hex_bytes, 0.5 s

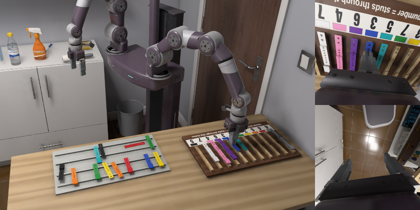R -412 771 1582, -1 100 0, 65 0 -76, 94. L 381 904 1156, -1 100 -1, 95 1 32, 2. Base. Camera 950, 2 53 85, 100 -3 0

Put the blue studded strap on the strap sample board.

7FC7ED8048008008000008267ED8D6800800800FFF800800800
